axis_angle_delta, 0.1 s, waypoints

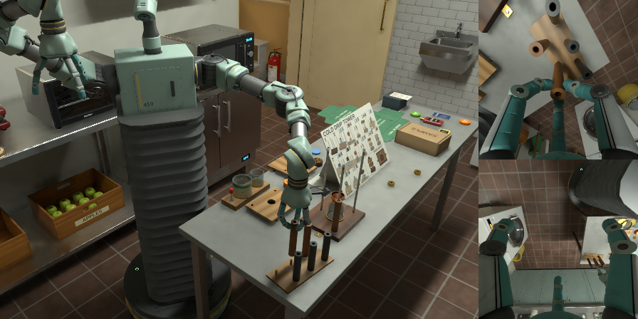R 365 -268 606, 0 0 -100, 0 100 0, 142, tips 0 -82 147, 71 41 147, -71 41 147. L 621 331 180, 0 0 -100, 93 36 0, 18, tips 0 17 146, 15 -8 146, -14 -7 146. Base. Camera 1528 -109 1001, -83 24 -51, 28 96 -1

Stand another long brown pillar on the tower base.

right position: 0.0 0.1 0.0; rotation: -0.24 -0.94 0.25 0.1
left position: -0.7 1.2 5.0; rotation: -0.38 -0.92 0.05 0.7; gripper: 0.3; thumb: 0.0 -0.9 -0.4; index: -1.3 0.7 -0.7; middle: 1.3 0.7 -0.7
base: 0.0 0.0 0.0
